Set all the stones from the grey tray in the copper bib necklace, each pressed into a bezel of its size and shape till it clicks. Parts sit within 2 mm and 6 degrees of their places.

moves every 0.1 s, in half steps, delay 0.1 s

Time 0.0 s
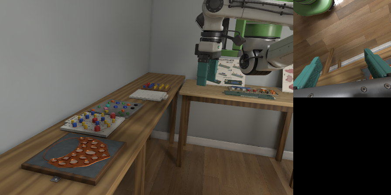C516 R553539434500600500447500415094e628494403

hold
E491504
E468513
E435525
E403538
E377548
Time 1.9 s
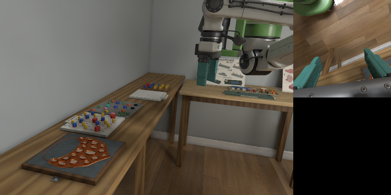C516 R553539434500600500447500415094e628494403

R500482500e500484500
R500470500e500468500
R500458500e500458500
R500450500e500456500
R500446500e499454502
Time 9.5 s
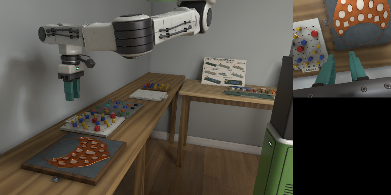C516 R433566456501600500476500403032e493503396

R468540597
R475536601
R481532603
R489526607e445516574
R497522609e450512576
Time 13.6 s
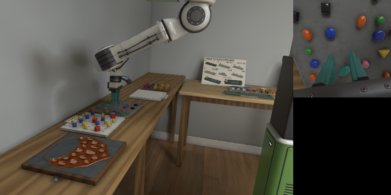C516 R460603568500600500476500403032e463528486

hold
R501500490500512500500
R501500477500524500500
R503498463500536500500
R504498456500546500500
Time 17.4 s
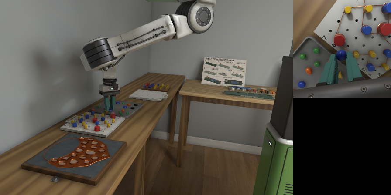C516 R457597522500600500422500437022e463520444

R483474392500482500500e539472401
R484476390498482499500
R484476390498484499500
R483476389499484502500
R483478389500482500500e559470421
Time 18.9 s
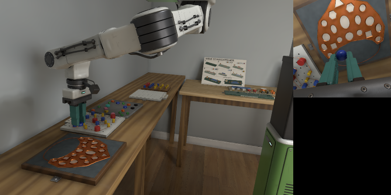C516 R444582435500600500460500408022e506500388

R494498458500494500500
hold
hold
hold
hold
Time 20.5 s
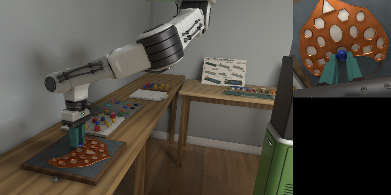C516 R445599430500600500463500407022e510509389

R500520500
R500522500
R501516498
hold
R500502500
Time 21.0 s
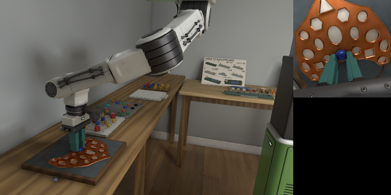C516 R445603429500600500463500407022e510512390

hold
hold
R500500500500500500510
R500500500500500500507
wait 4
R502494501
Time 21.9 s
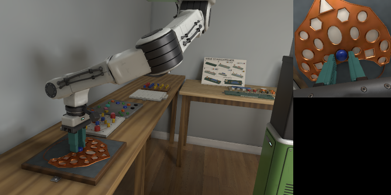C516 R445603429500600500463500407029e510512390

R502486501
R506484508
R517490523
R520500526
R512510513
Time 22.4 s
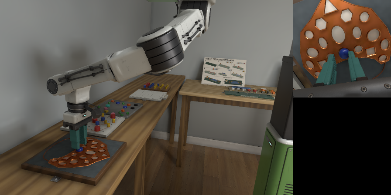C516 R447601432500600500463500407029e511511389

R503516503
R500516500
R500520500
hold
hold
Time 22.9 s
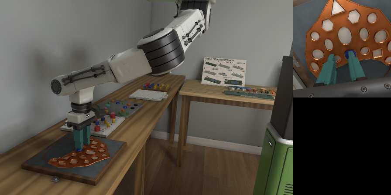C516 R448602433500600499464499407029e511512390

R500502500e497496500
R500486506503498500500
R504472532503490500500
R508462563501478498500
R510466589500470500500
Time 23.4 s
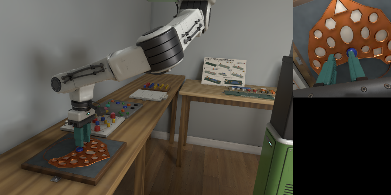C516 R449599436500600500466500406029e510511389

R514474603500466500500e453510526
R514486611500464500500
R514494614500464500500
R514496614500464500500
R516498612500464500500e443540559
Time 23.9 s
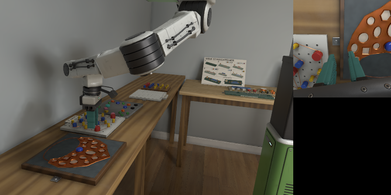C516 R452594463500600500496500400029e498515397

R514500614500462500500e443540565
R514500614500462500500e445542572
R514500614501464498500e450544578
R514500611500464500500e453542584
R516500612502464501500e456538589
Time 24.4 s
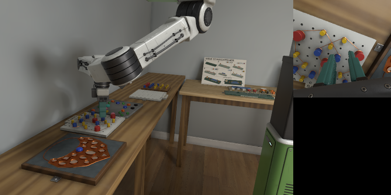C516 R456594493500600500530500404029e483527416

R514502614502462501500e461536593
R514506611500462500500e467536599
R514514608500464500500e475536601
R514526600502466501500e485534593
R513534588502470501500
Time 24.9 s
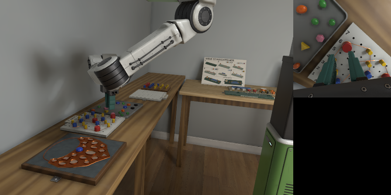C516 R459595522501600499560499420029e473536441

R509534566502476501500
R506528545500482500500
R501516523
R501506508502498501500
hold
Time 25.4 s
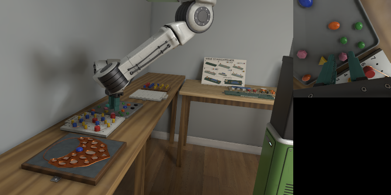C516 R462603538501600499574499433029e473543457

hold
R497512500500498500500
R497524500
R499524502
R500518500
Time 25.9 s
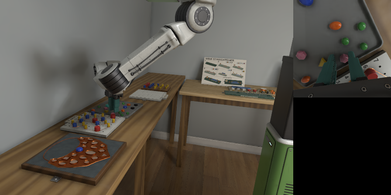C516 R461605538500600500575500434029e474544457

R500510500
hold
hold
R500498500500500500471
hold
hold
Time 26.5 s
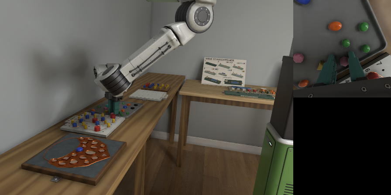C516 R461608539500600500575500434029e475545457

hold
hold
hold
R500498500
R500484500
R501468496e490484494
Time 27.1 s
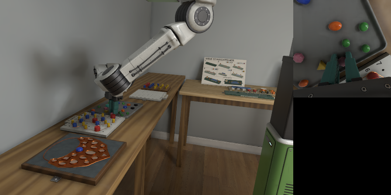C516 R461608539500600500575500434018e475545457

R501458474500504500500e490480472
R502454449500510500500e497480449
R505456425500514500500e507480426
R507460410498514499500e514476414
R508472400498514499500e525478408
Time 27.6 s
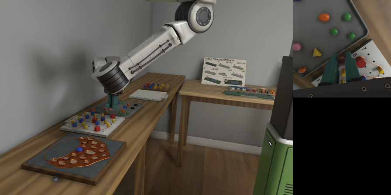C516 R461597529499600500571501429018e474540447

R508486397498516499500e533478404
R509494396498516499500e541476405
R507498395498516499500e548474406
R508500397500516500500e554472409
R508500397500516500500e557468414
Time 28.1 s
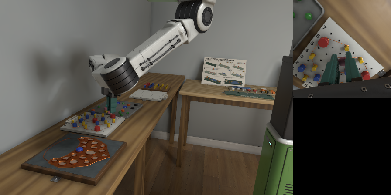C516 R463593502500600500560500420018e484534421

R506500396500516500500e560462417
R507500395498516499500
R509498396498516499500
R508498397500516500500
R506500396500514500500
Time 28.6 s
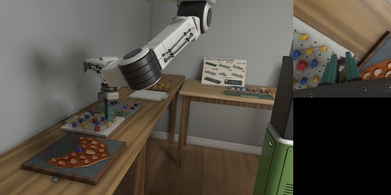C516 R465594474500600500547500412018e500524400

R506500396500514500500e570452447
R508504397498516499500e567452455
R506508396498516499500e564458463
R507514405500514500500e562470472
R506518415500512500500
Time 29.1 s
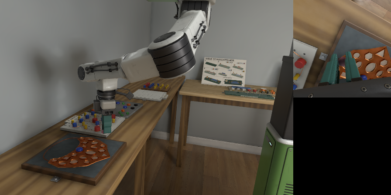C516 R467594447500600500534500406018e519513387

R504520435500510500500
R503516452500508500500
R503510476
R501502493499502502500
hold
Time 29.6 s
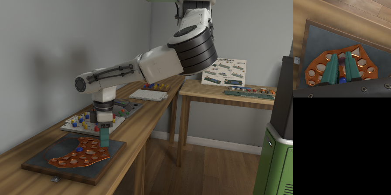C516 R468599431500600500526500404018e529510383

hold
R500510500
R500520500
R500522500
R500516500
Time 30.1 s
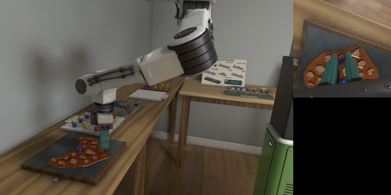C516 R468601431500600500526500403018e529511384

hold
R500502500
hold
hold
R500500500501500498510
R500500500501500498506
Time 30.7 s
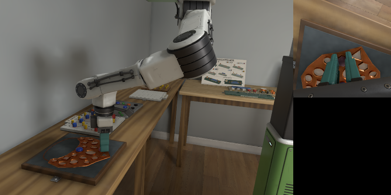C516 R468603431500600500526500403018e529513384

R500500500500500500500
hold
hold
hold
R500498500
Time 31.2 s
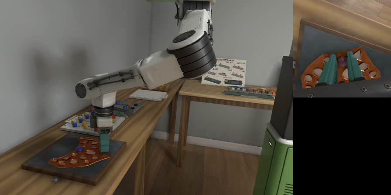C516 R468603431500600500526500403024e529513384

R499490502
R497482503
R488486514
R477494523
R483506520
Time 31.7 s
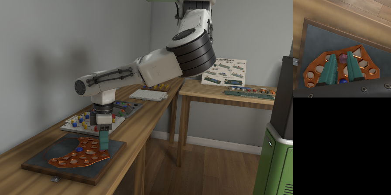C516 R467601432500600500526500403024e527512384

R495512506
R500516500e496502502
R501518498
R501518498
hold
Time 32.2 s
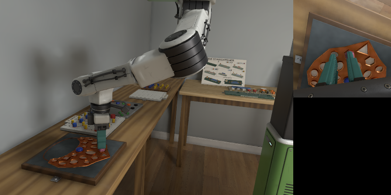C516 R465602434500600500526500403024e524512385

hold
R500502500
R499486504
R495472527502504501500
R488464556502510501500
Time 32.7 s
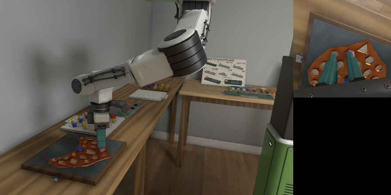C516 R465600435500600500526500403024e524512385

R481468582500514500500
R478474595500514500500
R480484602500514500500e416512538
R480492602500514500500e411512547
R478496603500514500500
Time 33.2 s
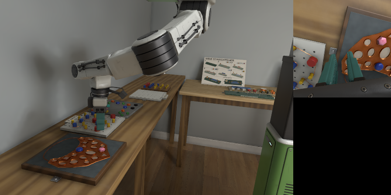C516 R460594458500600500514500401024e507513391

R477498605500514500500
R478500603500514500500
R477500602502514501500
R477500602502514501500e427512577
R478500603500514500500e429508581
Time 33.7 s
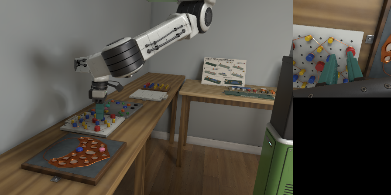C516 R453593486500600500501500400024e486519408

R478500603500514500500e435508586
R478498603500514500500e442510590
R477498602502516501500e448504590
R478500603502516501500
R478500603502514501500
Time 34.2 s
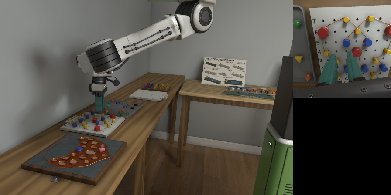C516 R448593513500600500487500401024e468521432

R478500603500514500500
R477500602500514500500e468494600
R477500602502514501500e475492601
R478506601502514501500e484496600
R479516599502514501500e492500603
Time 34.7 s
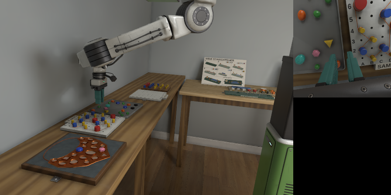C516 R441594541500600500474500403024e460520459

R480526592502514501500
R482532578502512501500
R487534558500510500500
R491528540
R496516520502504501500
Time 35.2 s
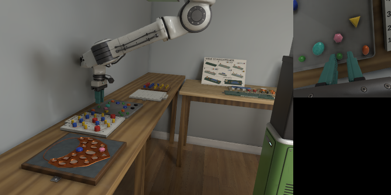C516 R437601561501600500464500407024e460522483

hold
hold
hold
R498514499
R497526500
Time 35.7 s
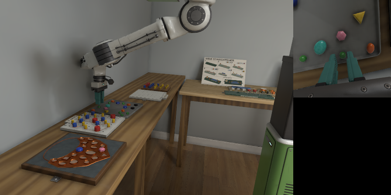C516 R437603563500600500463500407024e461523486

R499526502
R502518501
hold
R500502500
hold
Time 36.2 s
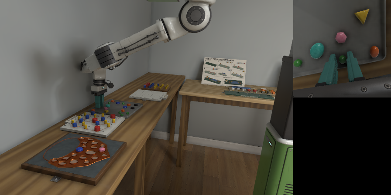C516 R437608563500600500463500407024e462525488

R500500500
hold
hold
hold
hold
hold
R500500500500500500476
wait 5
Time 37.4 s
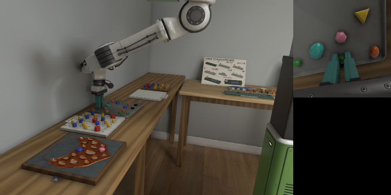C516 R437608563500600500463500407014e462526488

R501490498
R501476498
R502462486500498500500e484478478
R502454462
R503452433500498500500
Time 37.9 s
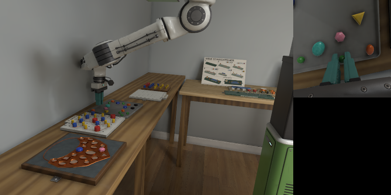C516 R437603561500600500464500407014e461523486

R506456415498496499500
R506466402498496499500
R507480395498496499500e505492395
R507492392e512492396
R507496392498496499500e520496398
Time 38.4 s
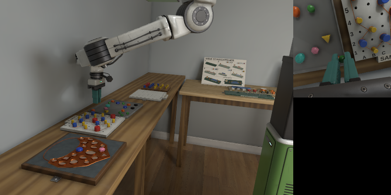C516 R438594537500600500467500406014e459520461

R507500392e527498399
R506500393500496500500e532496403
R504500392500496500500e536492404
R506500391
R507500392498496499500
